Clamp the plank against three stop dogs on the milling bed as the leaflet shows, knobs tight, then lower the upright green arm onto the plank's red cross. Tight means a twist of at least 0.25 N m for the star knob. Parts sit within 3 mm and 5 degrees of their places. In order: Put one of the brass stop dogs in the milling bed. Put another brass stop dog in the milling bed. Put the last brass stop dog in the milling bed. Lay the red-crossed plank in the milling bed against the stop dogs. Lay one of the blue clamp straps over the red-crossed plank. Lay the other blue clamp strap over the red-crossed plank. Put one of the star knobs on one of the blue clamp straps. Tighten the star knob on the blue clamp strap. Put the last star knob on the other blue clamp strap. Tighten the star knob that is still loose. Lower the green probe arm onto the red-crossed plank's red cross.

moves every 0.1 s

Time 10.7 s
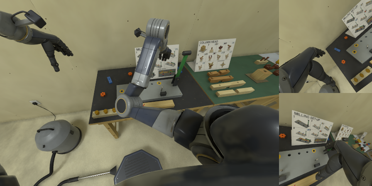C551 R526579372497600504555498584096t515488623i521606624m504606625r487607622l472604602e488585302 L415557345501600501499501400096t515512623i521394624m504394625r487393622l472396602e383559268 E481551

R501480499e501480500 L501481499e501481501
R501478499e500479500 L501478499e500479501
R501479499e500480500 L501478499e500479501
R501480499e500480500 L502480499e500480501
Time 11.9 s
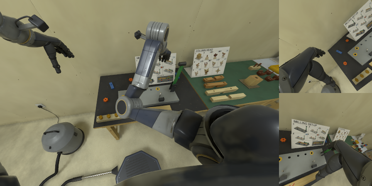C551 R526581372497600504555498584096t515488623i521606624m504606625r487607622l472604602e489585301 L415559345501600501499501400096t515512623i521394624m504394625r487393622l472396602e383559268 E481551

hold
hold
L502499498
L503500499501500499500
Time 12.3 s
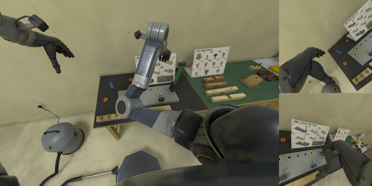C551 R526581372497600504555498584096t515488623i521606624m504606625r487607622l472604602e489585301 L415559344501600501499501400096t515512623i521394624m504394625r487393622l472396602e383559268 E481551

L506501501501501497500
L509501503502501496500
L512502504503501494500e505512506
L514503504503502492500e507519507
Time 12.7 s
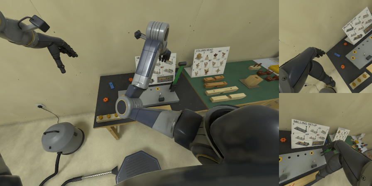C551 R526581372497600504555498584096t515488623i521606624m504606625r487607622l472604602e489585301 L419560346508600504498504400096t515512623i521394624m504394625r487393622l472396602e384563269 E481551

L516503505504502491500e509521508
L518503506504502490500e510522508
L520504506504502487500e512525508
R501499499 L521505506505501485500e514529507
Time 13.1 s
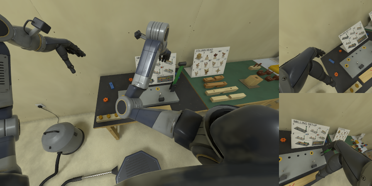C551 R526581372497600504555498584096t515488623i521606624m504606625r487607622l472604602e489585301 L427562349524597509496510401096t515512623i521394624m504394625r487393622l472396602e388573272 E481551

L521505506505501484500e516532505
L521506505505500483500e519533505
L520507505504499482500e522535504
L518508505503498481500e525536502
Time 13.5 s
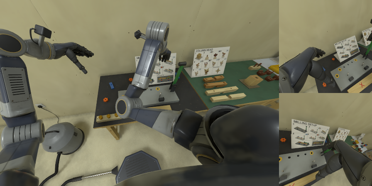C551 R526581372497600504555498584096t515488623i521606624m504606625r487607622l472604602e489585301 L437565352552584516501518402096t515512623i521394624m504394625r487393622l472396602e396587274 E481551

L517510505503497480500e528537499
L515513504502496479500e530538495
L513516503501495478500e533537492
L511519502499493479500e535536489
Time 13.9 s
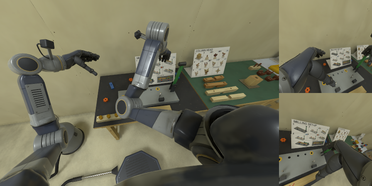C551 R526581372497600504555498584096t515488623i521606624m504606625r487607622l472604602e489585301 L443570355572566521511518402096t515512623i521394624m504394625r487393622l472396602e410604272 E481551

L509524501497491479500e536535485
L507530500496490479500e537533481
L505535497494489481500e538531476
L502540494492488483500e537527472
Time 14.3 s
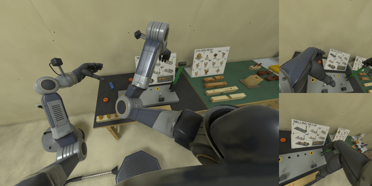C551 R526581372497600504555499584096t515488623i521606624m504606625r487607622l472604602e488585301 L447584355586540531533503406096t515512623i521394624m504394625r487393622l472396602e426619263 E481551

L499545491491487484500e534524467
L497550487490486486500e531521463
L494553482488485488500e528518459
L491554477487485491500e524514457
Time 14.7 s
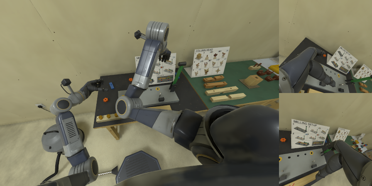C551 R526581372497600504555499584096t515488623i521606624m504606625r487607622l472604602e488585301 L444607349585529545551479417096t515512623i521394624m504394625r487393622l472396602e440629246 E481551

L487555472487485494500e520510455
L484555467487485496500e515506453
L481552463487485499500
L478547460488486502500
